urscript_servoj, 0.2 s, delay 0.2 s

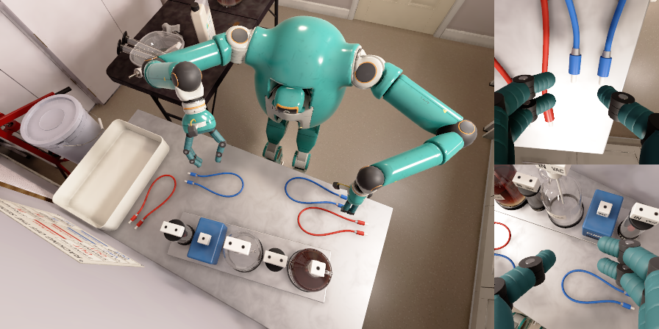R joints 93 63 -39 108 84 -90 127, 521 -133 377, 52 28 -80, 47 -88 0, 40, tips 0 -29 146, 12 28 147, -12 28 147. L joints 52 79 -43 117 83 -88 48, 398 329 76, 1 1 -100, -100 1 -1, 40, tips 0 29 145, 12 -28 147, -12 -28 147. Torso joints 471. Base. Camera 746 148 1006, -35 -24 -90, -37 92 -10
servoj([1.6269, 1.0986, -0.6877, 1.8818, 1.4626, -1.5745, 2.2214]) # right
rq_move(175) # right
set_thumb([0.000, -0.029, 0.146]) # right
set_index([0.012, 0.028, 0.147]) # right
set_middle([-0.012, 0.028, 0.147]) # right
servoj([0.9122, 1.3869, -0.7534, 2.0432, 1.4456, -1.5392, 0.8334]) # left
rq_move(174) # left
set_thumb([0.000, 0.029, 0.145]) # left
set_index([0.012, -0.028, 0.147]) # left
set_middle([-0.012, -0.028, 0.147]) # left
set_torso([0.471])
set_base([0.000, 0.000, 0.0000])

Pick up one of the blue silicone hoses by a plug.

rq_move(174) # right
servoj([0.8851, 1.3606, -0.7774, 2.0186, 1.4119, -1.5171, 0.8150]) # left
set_thumb([0.000, 0.029, 0.146]) # left
